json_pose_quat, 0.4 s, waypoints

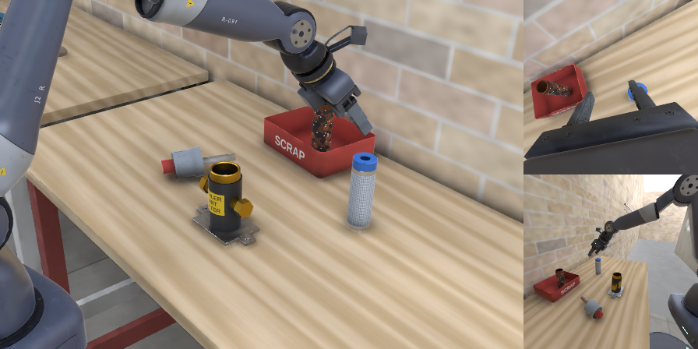R 639 -253 1038, 56 -26 -78, -45 -89 -2, 66. Base. Camera -315 -719 1509, 72 49 -49, 57 -82 2
{"arm": {"position": [0.639, -0.253, 1.038], "rotation": [0.067, 0.918, -0.220, 0.322], "gripper": 0.066}, "base": [0.000, 0.000, 0.000]}

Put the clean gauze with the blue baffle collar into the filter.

{"arm": {"position": [0.600, -0.290, 1.016], "rotation": [0.073, 0.914, -0.237, 0.321]}}
